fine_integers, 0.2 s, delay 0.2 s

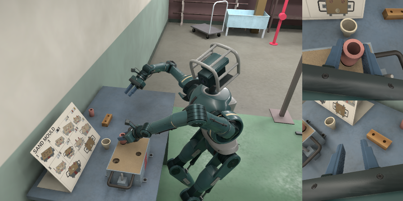R 461 -299 237, 75 33 -57, 40 -91 0, 31. L 567 1 146, 55 -60 -59, -73 -68 1, 34. Base. Camera 707 1007 1067, -25 -79 -56, -96 29 1
46142,-29924,23656,-25696,-5389,-13383,3069,56707,99,14575,23051,-9969,11699,3449,0,0,0

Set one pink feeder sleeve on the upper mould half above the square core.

46144,-29917,23642,-25699,-5390,-13378,3069,56636,50,13531,23039,-9965,11707,2384,9,-6,-4
